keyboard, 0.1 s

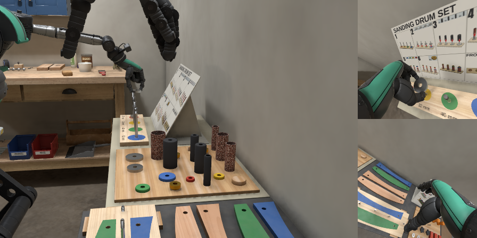R -73 31 418, 0 100 0, 99 0 12, 96, tips 15 -12 123, 21 106 124, 4 106 125, -13 107 122, -28 104 102. L -180 274 1439, 10 99 -11, -70 0 -71, 23, tips 15 -20 124, 15 -71 125, 6 -45 63, -10 -43 56, -22 -42 51. Base. Camera 445, 0 27 96, 100 -1 0

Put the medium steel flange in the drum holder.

L> a4 f7 w7 q1 x15
